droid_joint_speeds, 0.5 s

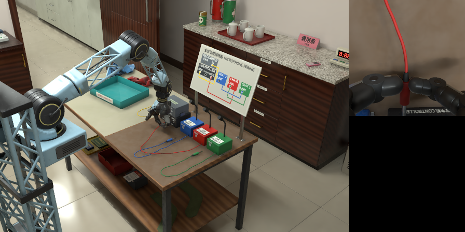R joints 3 69 16 76 -17 36 -65, 841 111 48, 1 9 -100, 14 99 9, 6, tips 0 -17 157, 30 106 172, 0 12 160, -30 94 176. Torso joints 644. Base. Camera -569 -1304 1280, 63 59 -51, 68 -73 0

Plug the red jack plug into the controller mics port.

[0.00, 0.03, 0.00, -0.06, 0.00, 0.03, -0.01, 1.00, 0.000, 0.000, 0.000, 0.000, 0.000, 0.000, 0.000, 0.000, 0.000, 0.000, 0.000, 0.000, 0.000, 0.000, 0.000, 0.000]
